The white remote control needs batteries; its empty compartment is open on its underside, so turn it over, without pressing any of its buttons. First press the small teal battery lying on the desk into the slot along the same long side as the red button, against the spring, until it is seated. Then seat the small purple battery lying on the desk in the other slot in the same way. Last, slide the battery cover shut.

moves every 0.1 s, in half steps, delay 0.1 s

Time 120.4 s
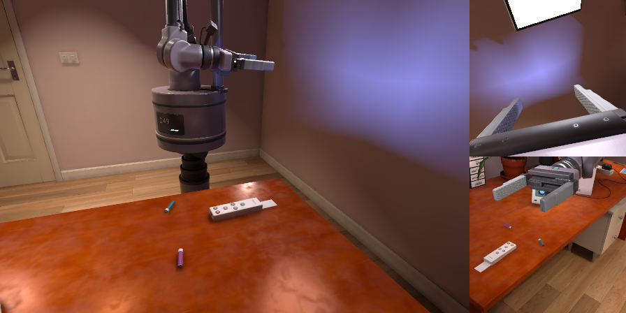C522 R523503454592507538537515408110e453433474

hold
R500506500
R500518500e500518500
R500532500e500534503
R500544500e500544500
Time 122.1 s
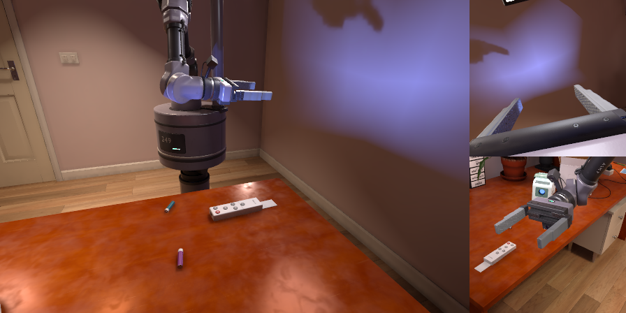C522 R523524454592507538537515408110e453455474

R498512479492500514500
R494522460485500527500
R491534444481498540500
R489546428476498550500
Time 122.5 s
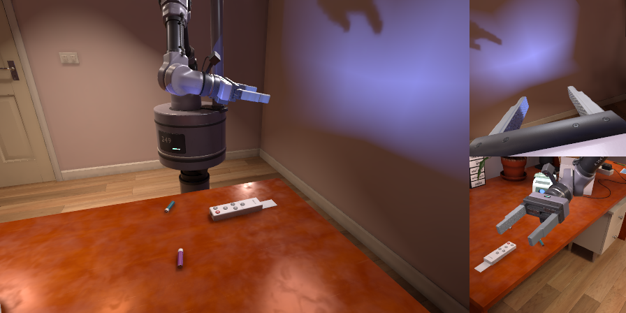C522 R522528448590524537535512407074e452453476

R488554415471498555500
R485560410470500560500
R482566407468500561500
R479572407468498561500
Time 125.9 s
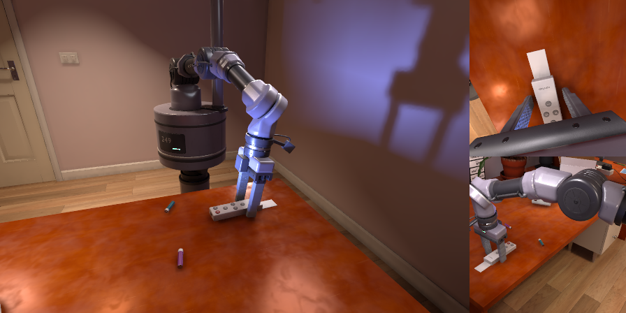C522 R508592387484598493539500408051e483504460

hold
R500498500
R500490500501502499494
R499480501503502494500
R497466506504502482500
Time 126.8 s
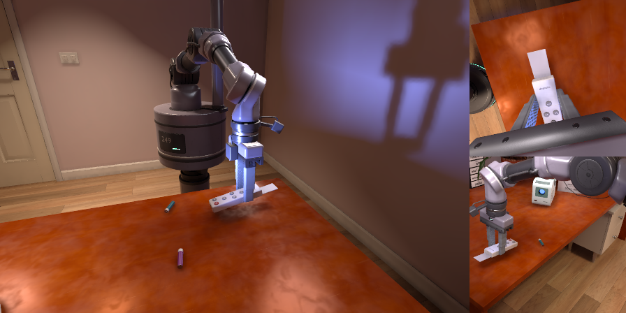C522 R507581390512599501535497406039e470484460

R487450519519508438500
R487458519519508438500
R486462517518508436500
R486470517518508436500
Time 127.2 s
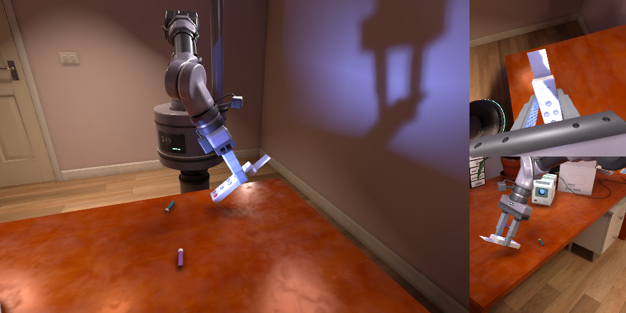C522 R505572394550586510528495404039e458480458

R485478516518508436500
R482486516518508436500
R480494517518508439500
R483502514515506445500
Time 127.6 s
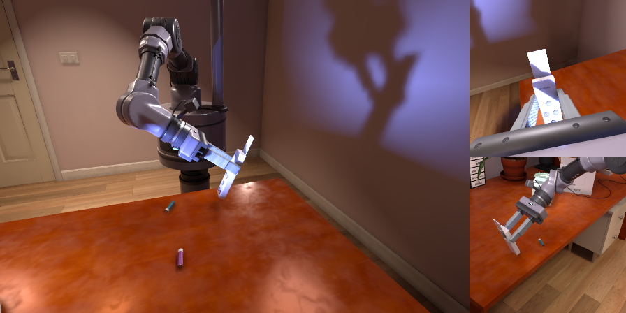C522 R502567397584552514519496402039e444487454

R486510511512506453500
R490516507508504469500
R496520504504502484500
R499516501
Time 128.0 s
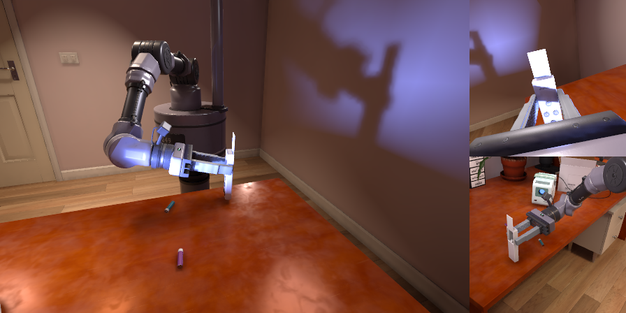C522 R498569400597519514514500401039e437504450

R499510501
R499506501500500500500
R500502500
hold
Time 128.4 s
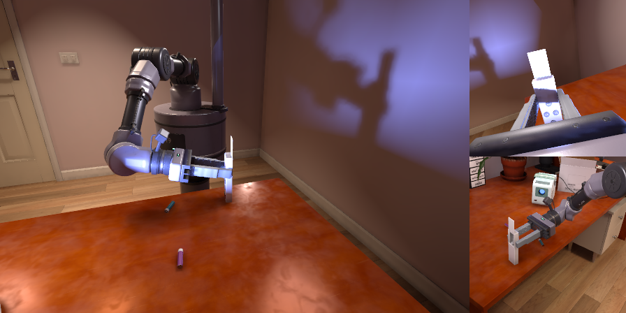C522 R498570400598517513514500401039e436505450

hold
R500502500500500500512
hold
hold
hold
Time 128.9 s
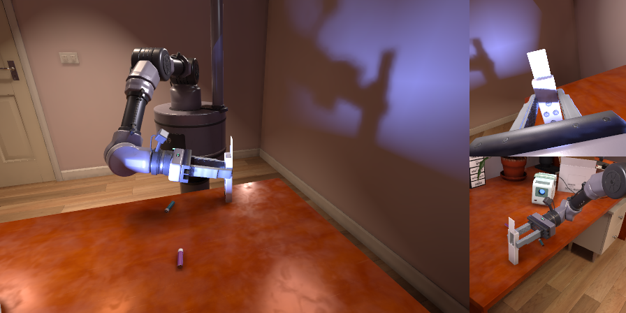C522 R498571400598517513514500401051e436506450

R501500501500500503500
R503500500499500510500
R503500500497500520500
R504502501496500535500
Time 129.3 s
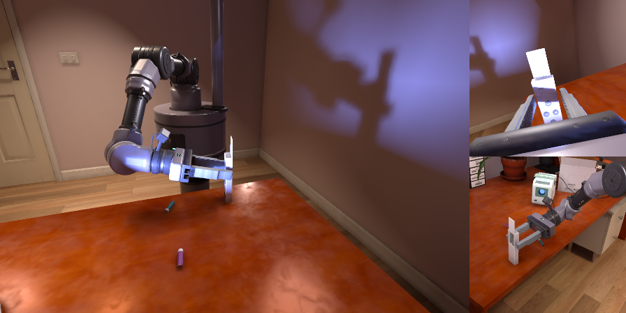C522 R498571400597520513514500401051e437504450

R504502501493498550500
R506502503492498559500
R503502500491500564500
R500500500489500565500
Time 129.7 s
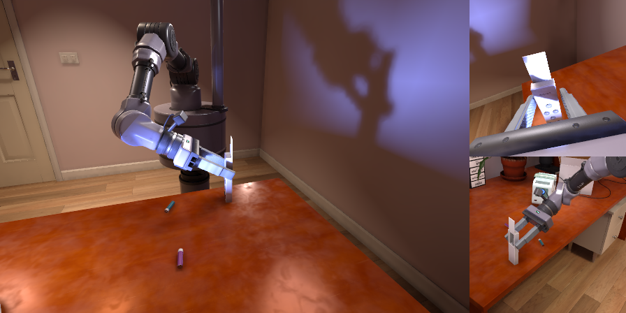C522 R499571400584553512514500401051e443486454

R500500500491500567500
R500500500491500567500
R499500499491498567500
R497498500492498565500
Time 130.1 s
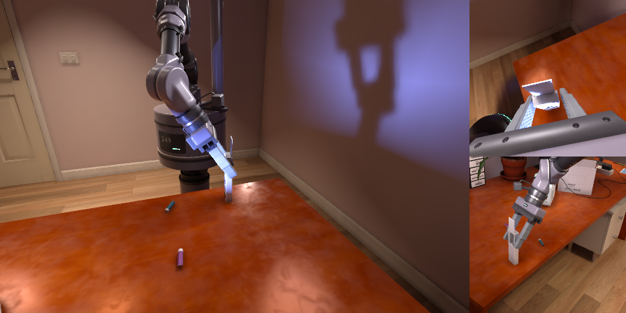C522 R499571400549587507514500401051e455470463

R496498499491500567500
R496498499491500567500
R496498499491500567500
R494496500491500567500
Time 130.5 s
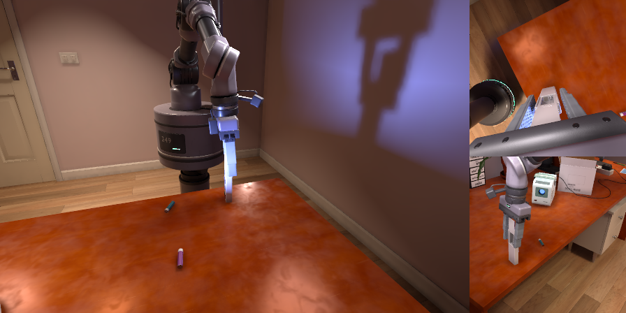C522 R499571400503600501514500401051e470470467

R496496501491500567500
R497496500491500564500
R497496500492500559500
R497496503495500545500
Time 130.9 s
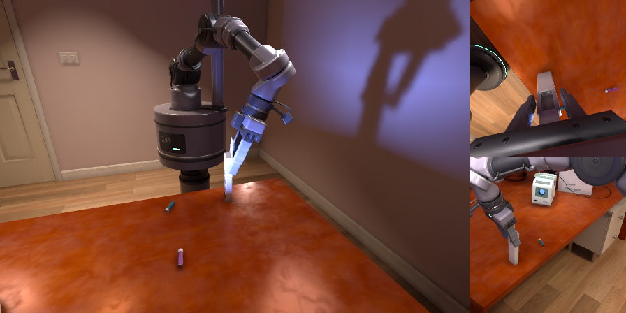C522 R498569400457590494514500401051e487483468

R499500504496502530500
R497502503497502517500
hold
hold
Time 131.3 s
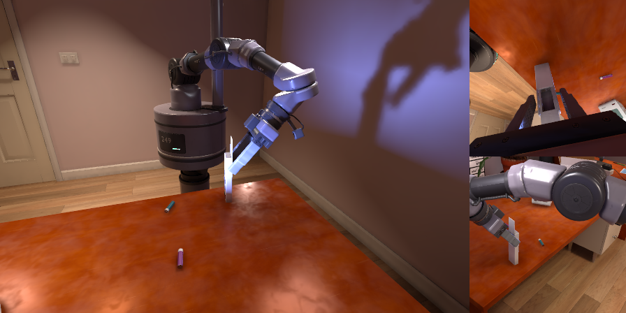C522 R498568400437577491514499401051e494498468

hold
hold
hold
hold
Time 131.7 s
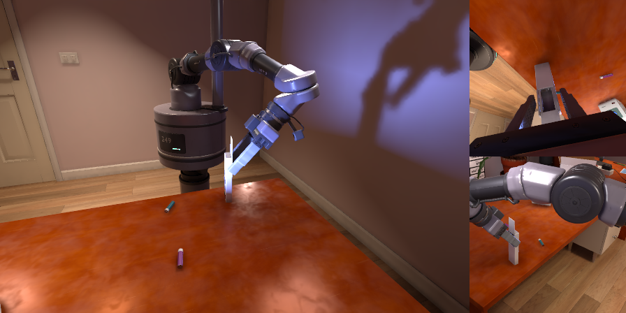C522 R498569400436576491513500401051e494499468

hold
R497502500
hold
R500500500
hold
R500500500500498500482
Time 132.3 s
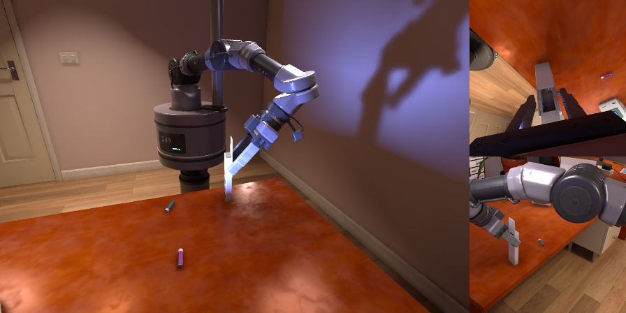C522 R497569400436576491513500401051e494498468

hold
hold
hold
hold
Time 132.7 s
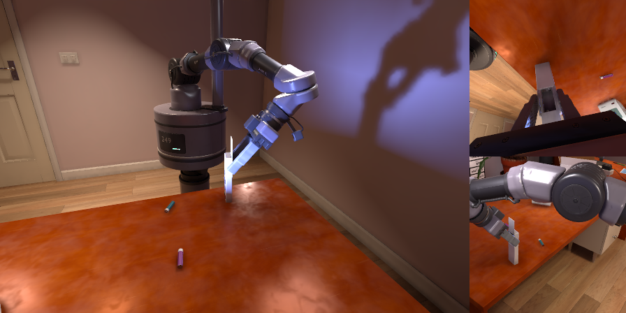C522 R497569400436576491514500401039e494498468

hold
R500496500501502499500
R500490500501502496500
R496484499501500490500
R493478499503500477500
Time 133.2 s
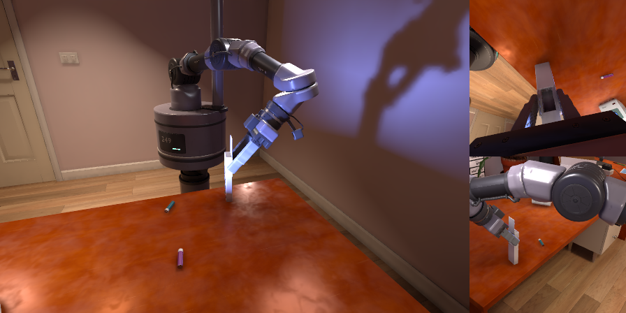C522 R497567400438578492514500401039e493494468

R489480497505500460500
R487490496505502446500
R487500496506502439500
R487508496509502436500
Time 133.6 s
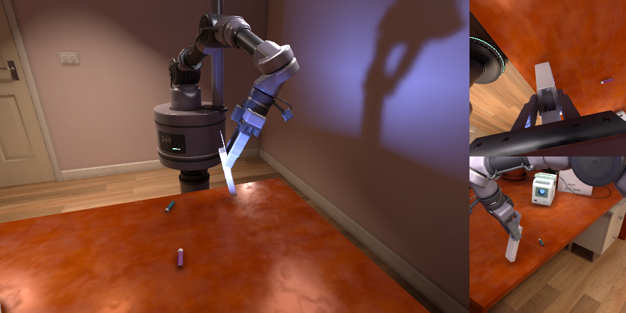C522 R495565399460592494513499401039e483478469

R487516496508502435500
R486524494508502435500
R487532496506502436500
R489540494506502436500
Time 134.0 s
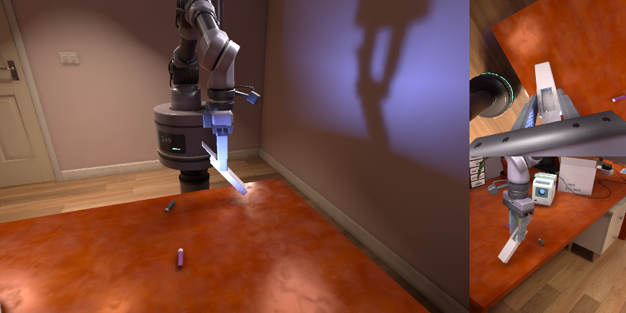C522 R492569399513599501511500401039e461467466

R491546494506502436500
R493552493506502436500
R494554494506502439500
R496554496505502446500
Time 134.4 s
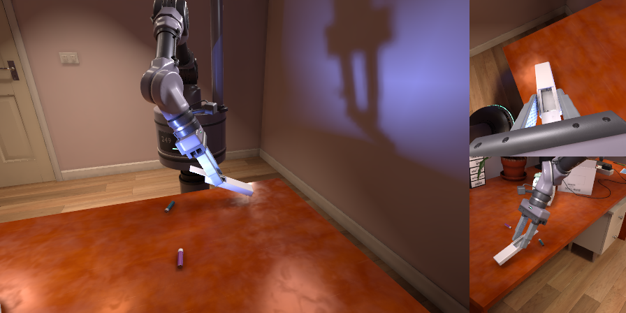C522 R490578398551586505510500400039e450475460

R497546497504502459500
R499536499501502473500
R500524500
R500514500500500497500
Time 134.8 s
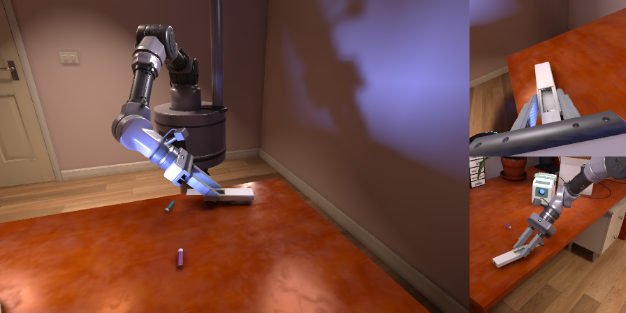C522 R490588397575566507509500400039e440491453

R500508500
hold
hold
hold
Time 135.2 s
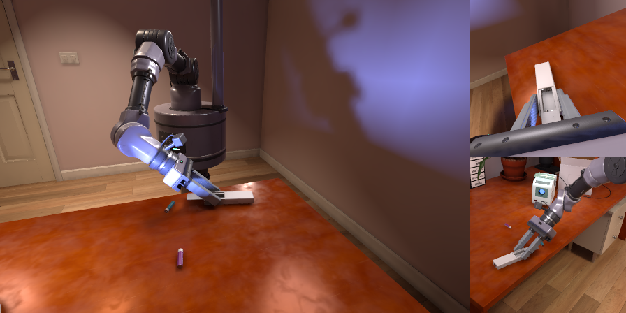C522 R490590397576565506508500400039e440493452

hold
hold
R501498501
hold
hold
hold
R500500500500500500511
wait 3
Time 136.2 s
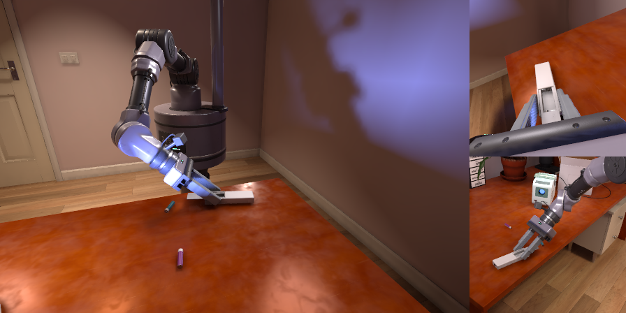C522 R490590397576565506509500400039e440493452

hold
hold
R500498500
R499492499
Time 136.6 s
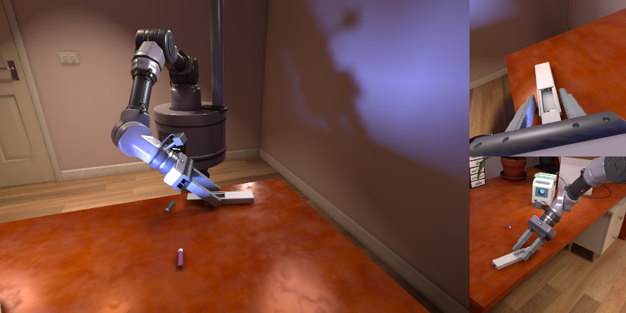C522 R490590397576565506509500400050e440493452

R494482500
R490470499499498501500
R483464495493494504500
R477466492489488509500
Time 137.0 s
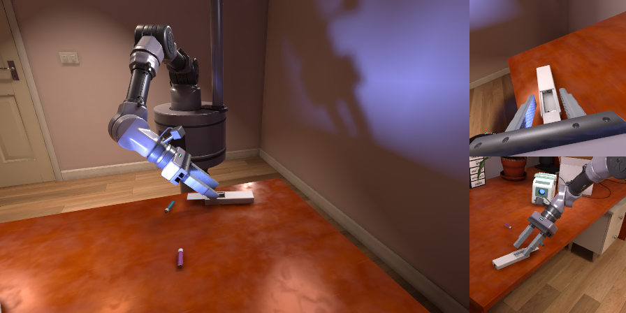C522 R488585397575565506510499400050e440490453

R472472489482478516500
R464482485475468523500
R462490482471462527500
R460496481471458530500
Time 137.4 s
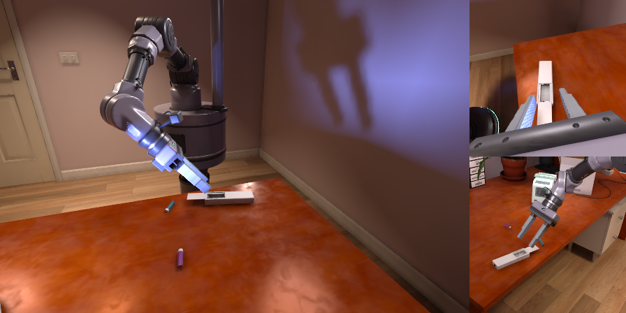C522 R481580394564576508530485406050e440485455

R459500479471454530500
R457502478473452530500
R457504478478452531500
R457506478479450533500
